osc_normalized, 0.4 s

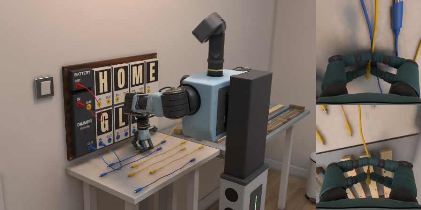R 441 -369 105, 0 -1 -100, 98 -18 0, 0, tips 19 -4 107, 19 6 107, -19 10 106, -19 -10 106. L 490 -65 -9, 0 0 -100, -97 24 0, 0, tips 19 13 106, 19 0 107, -19 -11 107, -19 11 107. Base. Camera -684 1263 741, 61 -75 -27, -77 -63 1

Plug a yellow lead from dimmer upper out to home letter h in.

[0.003, -0.001, -0.002, 0.000, 0.000, 0.000, 1.00, 0.000, 0.000, 0.000, 0.000, 0.000, 0.000, 0.000, 0.000, 0.000, 0.000, 0.000, 0.000, 0.005, 0.001, 0.091, 0.000, 0.000, 0.000, 0.99, 0.000, -0.029, -0.023, 0.000, 0.033, -0.036, 0.000, 0.036, -0.039, 0.000, -0.036, -0.040, 0.000, 0.000, 0.000]
